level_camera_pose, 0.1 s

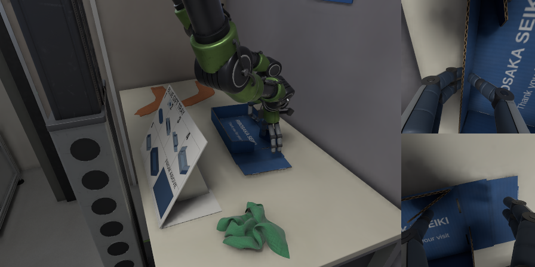R 248 573 846, 5 99 -9, 13 -10 -99, 121, tips 0 -70 145, 12 67 147, -12 68 147. L 246 581 1033, 20 98 3, -95 21 -22, 0, tips 0 6 145, 12 -8 146, -12 -8 146. Base. Camera 625, -2 53 85, 100 4 0
R562643461505599491513490401121t500500500i500500500m500500500 L562645508520598503405521478000t500500500i500500500m500500500 B500500500

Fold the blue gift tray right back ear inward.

R562643461505599491513490401115t500505500i500496500m500496500 L561646508520598503405520478000t500488496i500515493m500518491
